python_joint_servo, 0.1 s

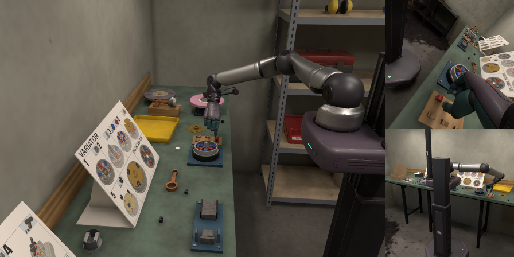R joints 73 89 63 54 -38 86 -120, 447 -351 64, 0 0 -100, 1 100 0, 10, tips 15 29 124, 15 65 125, 7 43 72, -10 40 65, -21 40 59. Torso joints 839. Base. Camera 443 925 709, 8 -89 -44, -100 -9 0
arm.servo_j([1.280, 1.557, 1.094, 0.936, -0.671, 1.500, -2.102])
arm.gripper.move(0.010)
arm.move_thumb(0.015, 0.029, 0.124)
arm.move_index(0.015, 0.065, 0.125)
arm.move_middle(0.007, 0.043, 0.072)
arm.move_ring(-0.010, 0.040, 0.065)
arm.move_little(-0.021, 0.040, 0.059)
torso.move(0.839)
base.move(0.000, 0.000, 0.000)

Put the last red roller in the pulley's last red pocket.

arm.servo_j([1.280, 1.559, 1.093, 0.937, -0.674, 1.496, -2.104])
arm.move_middle(0.007, 0.044, 0.074)
arm.move_ring(-0.010, 0.040, 0.066)
arm.move_little(-0.021, 0.039, 0.059)
